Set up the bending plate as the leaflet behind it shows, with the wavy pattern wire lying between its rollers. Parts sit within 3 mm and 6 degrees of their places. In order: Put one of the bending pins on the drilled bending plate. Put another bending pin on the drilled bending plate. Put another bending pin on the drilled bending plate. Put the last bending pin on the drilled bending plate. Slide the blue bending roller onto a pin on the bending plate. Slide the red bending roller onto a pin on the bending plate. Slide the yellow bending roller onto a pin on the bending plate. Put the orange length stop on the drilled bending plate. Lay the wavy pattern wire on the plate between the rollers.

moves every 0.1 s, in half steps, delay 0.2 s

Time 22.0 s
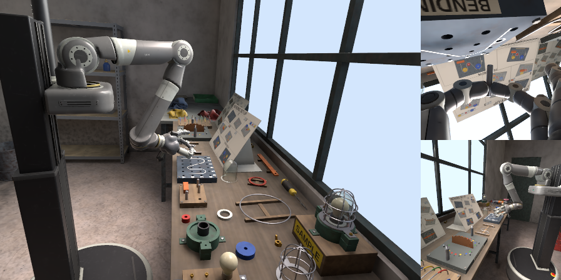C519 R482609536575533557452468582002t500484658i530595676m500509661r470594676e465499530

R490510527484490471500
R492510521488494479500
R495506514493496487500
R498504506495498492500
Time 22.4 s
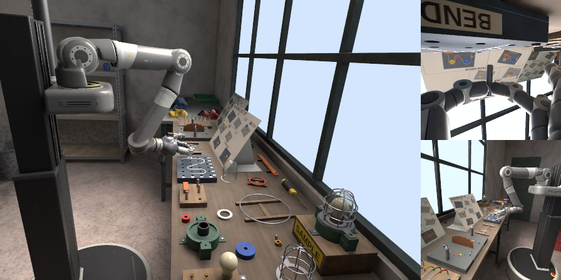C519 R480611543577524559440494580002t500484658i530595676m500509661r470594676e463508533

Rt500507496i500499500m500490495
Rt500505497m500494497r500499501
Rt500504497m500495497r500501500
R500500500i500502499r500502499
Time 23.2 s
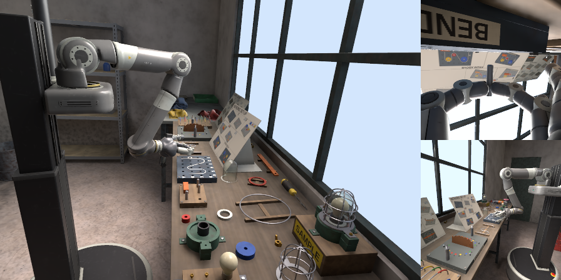C519 R479613545577522560439499579002t500484658i530596676m500510661r470596675e463511533

R500510498
R500510500
R500510502
R500510500
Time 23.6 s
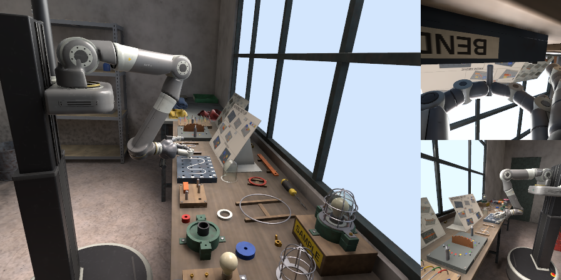C519 R479615545578520560439499579002t500484658i530597675m500510661r470597675e463514532

R500510500
R498508500
R498508500
R500510500
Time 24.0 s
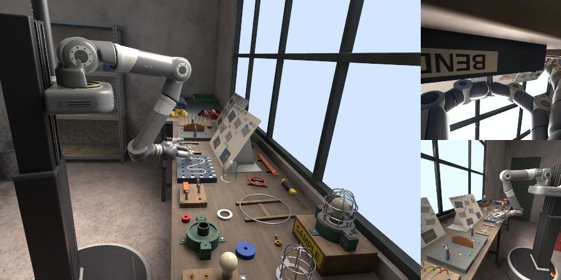C519 R479617545577520560439499579002t500484658i530597675m500510661r470597675e463516532

R502510500
R500508500
R498508498
R500510498
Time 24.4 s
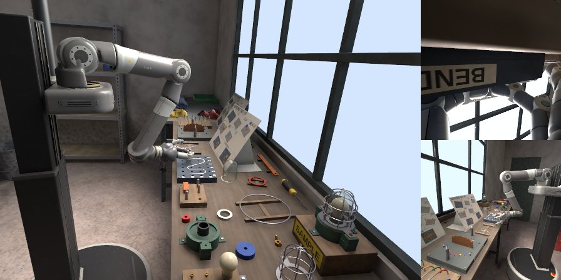C519 R479619545577520560439499579002t500484658i530597675m500510661r470597675e463518532

R500510500
R500508500
R500504500
R500502500
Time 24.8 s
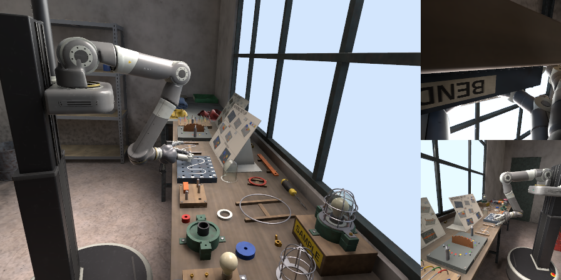C519 R479621545577520560439499579002t500484658i530597675m500510661r470597675e462520532

hold
hold
Rt500503499m500496498
Rt500501499m500498499
Rt500499500m500501500
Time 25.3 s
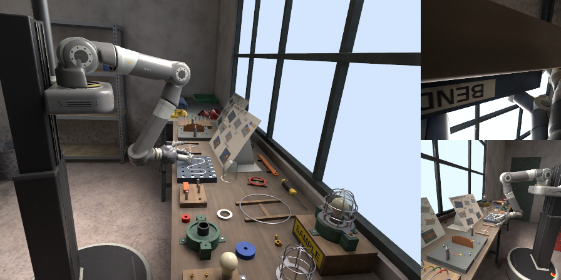C519 R479622545577520560439499579002t500484658i530597675m500510661r470597675e462520532

Rt500498500m500502500
Rt500496500m500504500
Rt500492500i500511494m500511500r500511494
Rt500495500i500517490r500519489
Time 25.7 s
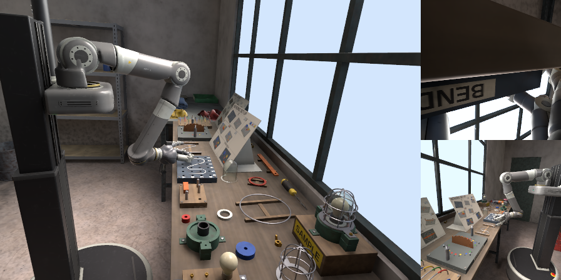C519 R479622545577520560439499579004t500483658i530597675m500511661r470597675e462520532

Ri500519488m500507499r500520488
Ri500516489r500515490
Ri500511491r500509492
R500498500i500507494r500505495
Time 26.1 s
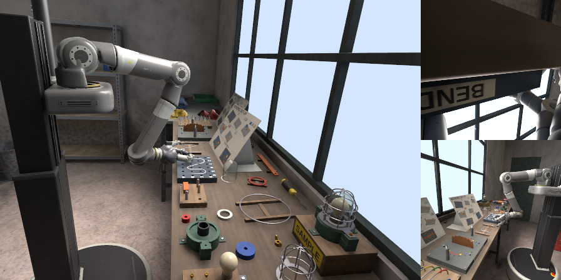C519 R479622545577520560439499579019t500478658i530615665m500521660r470617664e462520532

R500488500r500505496
R500474500r500503497
R500462500i500501499
R500458500i500501499r500505496
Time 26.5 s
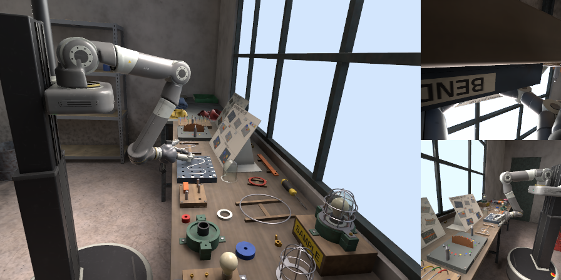C519 R479620545577521560439499579020t500477658i530624658m500521660r470620661e462519532

R500460500r500503497
R500466500r500506495
R502480500
R502494500
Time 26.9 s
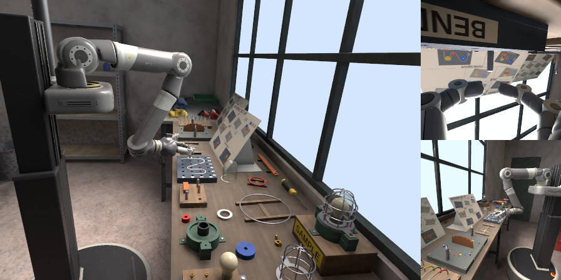C519 R479611545577521560439499579020t500477658i530624657m500521660r470619662e463511532

hold
Rm500499500
Rt500500501m500500501
Rt500492508m500508507
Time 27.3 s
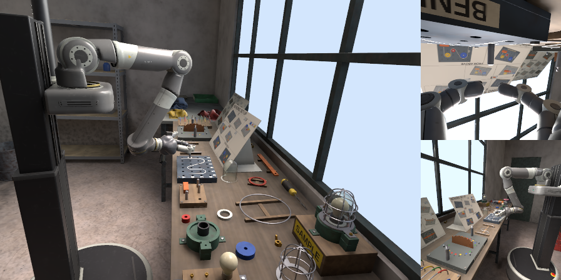C519 R479610545577521560439499579020t500477658i530625657m500521660r470624658e464509532

Rt500473518m500529518
Rt500447520m500547519
Rt500444512m500554511
Rt500455501m500537502
Rt500475496m500524497
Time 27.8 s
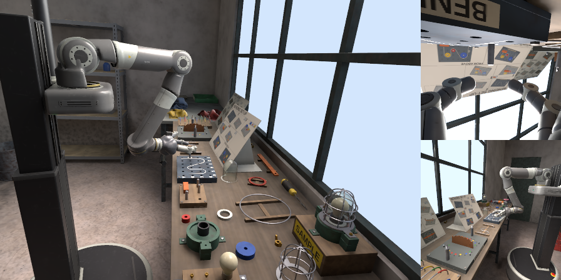C519 R479610545577520560439499579071t500454675i530625657m500548678r470624657e464509531

Rt500488496
hold
R500500498t500502499m500497499
R507498489494502502500t500511500m500489500
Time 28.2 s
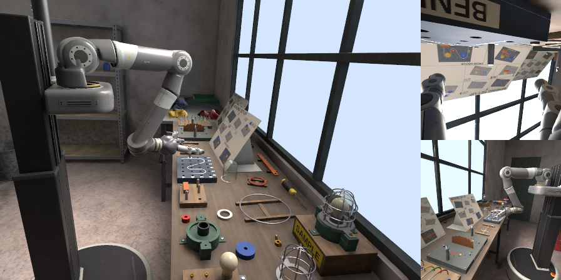C519 R479610545577520560439499579152t500409677i530625657m500589679r470624657e464509531

R514496477488504505500t500511500m500489500
R523492460481508508500t500511499m500490499
R530492445473510512500t500508499m500490499
R533490437469510515500t500507499m500489499
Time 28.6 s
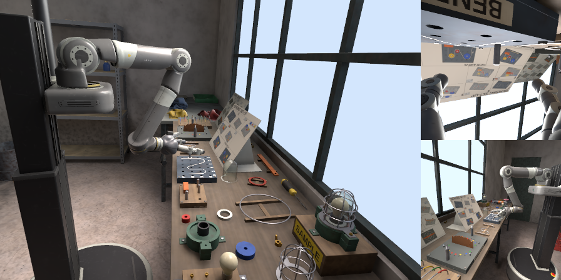C519 R480610543578523558440501580143t500415677i530625657m500582679r470624657e462506534

R533490433467512517500t500506500m500488500
R530492429468512521500t500506500m500487500
R528492427468510523500t500507500m500487500
R524492426470508525500t500508500m500488500
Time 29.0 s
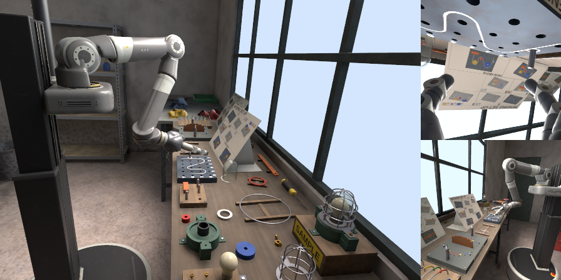C519 R488608529578543545445513582117t500426676i530625657m500567678r470624657e453493543

R520492424470508527500t500509500m500488500
R518494420472506528500t500509500m500488500
R514494421474504530500t500509500m500488500
R511496417475504532500t500510500m500488500
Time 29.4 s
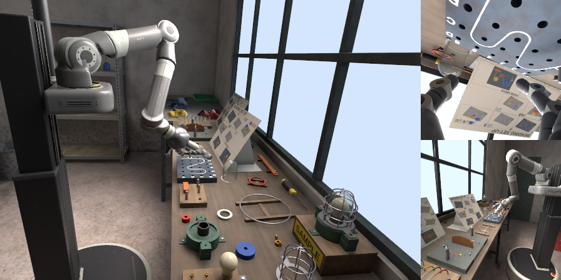C519 R493607512571564529446522581094t500434676i530625657m500552678r470624657e446480546

R507496415477504532500t500510500m500488500
R501496416481502534500t500510500m500488500
R497498414483502536500t500511500m500488500e519470460
R495500410485502535500t500511500m500488500e525480460
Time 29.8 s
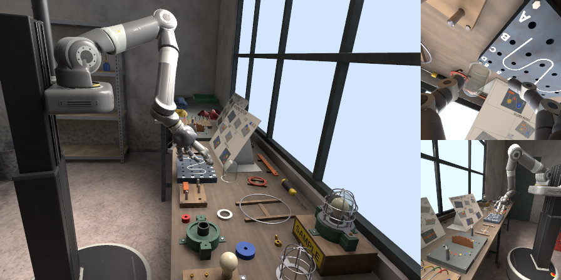C519 R495607497557581517443524578072t500443676i530625657m500539678r470624657e446470542

R491500412487500537500t500512500m500495500e531492459
R485500411491498537500t500512500m500495500e538498451
R480502405495498539500t500512500e547508440
R476504404499498538500t500513500e551520440
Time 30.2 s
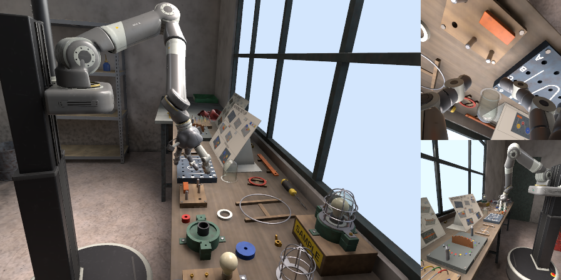C519 R493607475532595505437517576044t500457676i530625657m500524678r470624657e452466533

R470504408501498536500t500513500
R472504428502498530500t500503499i500499501m500495499
R480504451502500520500t500503499i500501500m500499500
R488502475501500510500t500503499i500500501m500497499
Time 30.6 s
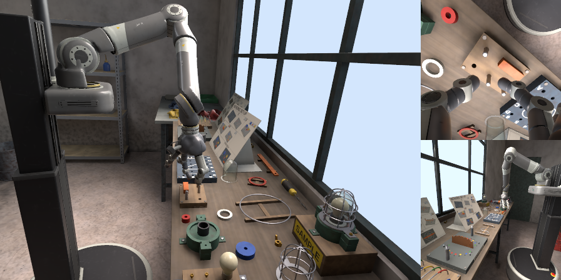C519 R488607455505600504433500574027t500471676i530625657m500522678r470624657e462470520

R495500492500500504500t500508498i500495504m500492497r500497502
Rt500500501i500499500m500501500r500500499
Rt500501501i500502498m500504502r500502498
R500502500m500506502r500503497
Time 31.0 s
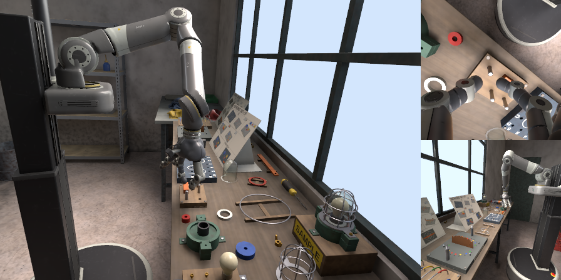C519 R484608448495600506433493573019t500475675i530623658m500517677r470623658e466472514

R500510500i500502499r500503497
R498522500r500505496
R498532500r500505496
R500538502
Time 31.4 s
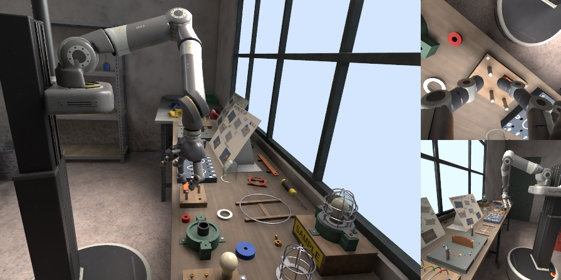C519 R484609448495600505433493574022t500476676i530625656m500521678r470619662e467473514

R500536502r500503497
R500528500
R498516500
hold
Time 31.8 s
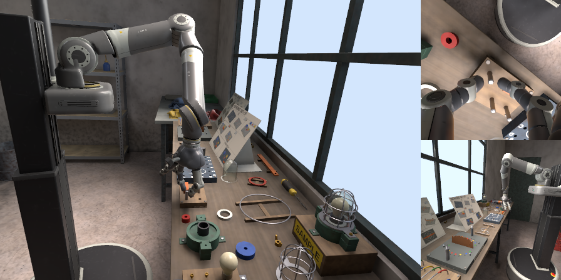C519 R484616448495600505433493574022t500476676i530625657m500521678r470624658e469479513

hold
hold
Rt500506500m500495500
hold
Rt500506500m500495500
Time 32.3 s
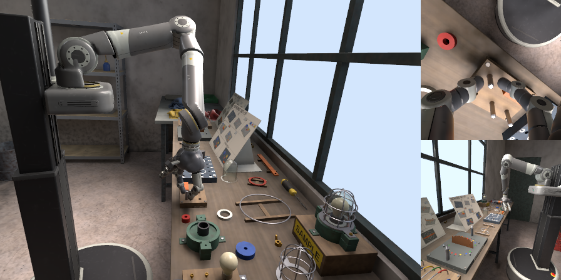C519 R484618448495600505433493574022t500476676i530625657m500521678r470624657e470480513

Rt500506500m500495500
Rt500506500m500495500
Rt500506500m500495500
Rt500502499m500497499
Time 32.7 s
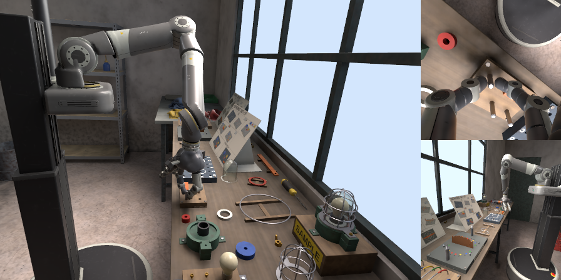C519 R484618448495600505433493574010t500483676i530625657m500516678r470624657e470480513

Rt500505497i500497502m500490495r500496504
Rt500509495i500493506m500483492r500493506
Rt500511495i500493506m500482492r500493506
R500492500t500512495i500492506r500492506
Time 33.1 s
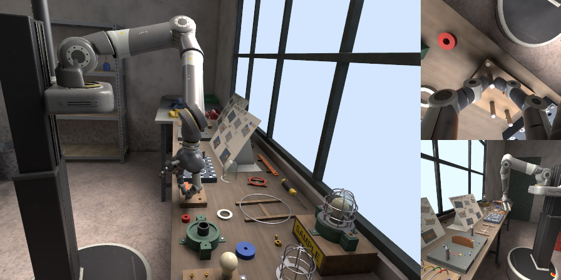C519 R484618448495600505433493574006t500485677i530625657m500515679r470624657e470480513

R500476500i500492506r500492506
R500460506i500492506r500492506
R500448520500498500500i500492505r500492505e474462526
R500448544500496500500i500492505r500492505e463460543
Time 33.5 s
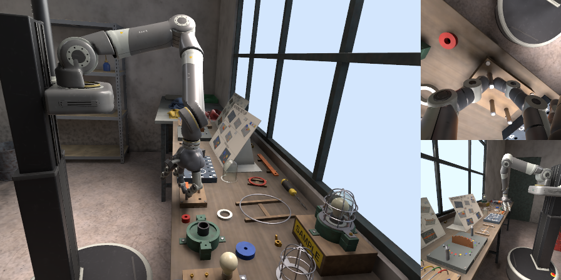C519 R484616448495600505433493573004t500486676i530614665m500513678r470614665e469478513

R500462574500496500500i500493504r500493504
R502480594i500492504r500493504
R500492602500496502500
R500498602500496502500i500494503r500495502
